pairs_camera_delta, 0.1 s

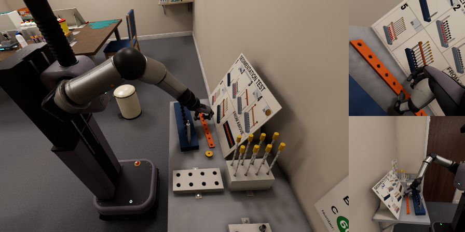R 146 17 859, 9 73 67, 99 -14 2, 21, tips 13 16 90, 14 61 91, 5 37 62, -8 34 56. Base. Camera 1437, -9 -73 -67

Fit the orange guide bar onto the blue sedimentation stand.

position x=+1 y=+3 z=+4 rotation rx=+0.1 ry=+0.1 rz=-0.2 grip=+1 thumb thumb_x=+0 thumb_y=+0 thumb_z=+0 index index_x=+0 index_y=+2 index_z=+0 middle middle_x=+0 middle_y=+0 middle_z=+1 ring ring_x=+0 ring_y=+0 ring_z=-1 | base forward=+0 left=+0 turn_left=+0.0
